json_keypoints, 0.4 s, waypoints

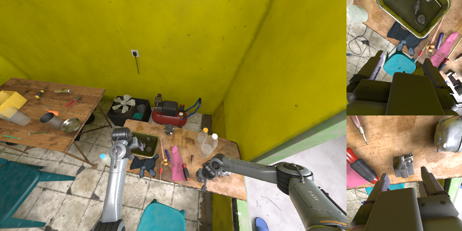R 318 -253 766, 0 0 -100, -41 -91 0, 76. L 542 149 974, 0 0 -100, 0 -100 0, 94. Base. Camera 229 -18 1725, 55 -14 -83, -25 -97 0
{"right": {"points": [318.5, -253.2, 886.3, 337.7, -209.7, 766.1, 298.6, -297.2, 766.4]}, "left": {"points": [542.1, 148.7, 1094.0, 542.2, 91.6, 974.0, 542.2, 205.6, 974.0]}, "base": [0.0, 0.0, 0.000]}

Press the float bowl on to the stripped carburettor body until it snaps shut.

{"right": {"points": [318.5, -252.8, 846.6, 337.7, -209.1, 726.5, 298.6, -296.6, 726.7]}, "left": {"points": [542.1, 149.1, 1093.8, 542.1, 92.1, 973.8, 542.1, 206.1, 973.8]}, "base": [0.0, 0.2, 0.000]}
